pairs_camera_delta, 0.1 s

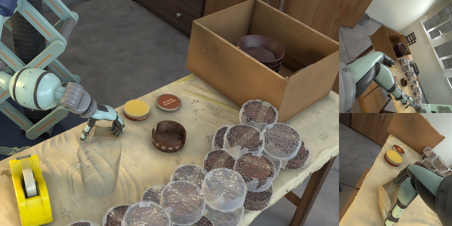R -214 61 1495, -9 75 66, 88 -25 40, 91, tips 9 -27 115, 20 80 125, 4 78 125, -12 82 122. L -128 -591 1718, -3 75 -67, -88 -33 -33, 96, tips 15 12 123, 21 -106 124, 4 -106 125, -13 -107 122. Camera 1061, 9 -75 -66

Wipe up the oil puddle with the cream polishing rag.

R: position x=+7 y=+1 z=+3 rotation rx=+0.1 ry=+0.4 rz=+1.1 grip=+3 thumb thumb_x=+0 thumb_y=+0 thumb_z=+0 index index_x=+0 index_y=+2 index_z=+0 middle middle_x=+0 middle_y=+4 middle_z=+0 ring ring_x=+0 ring_y=+0 ring_z=+0 | L: position x=+0 y=+0 z=+0
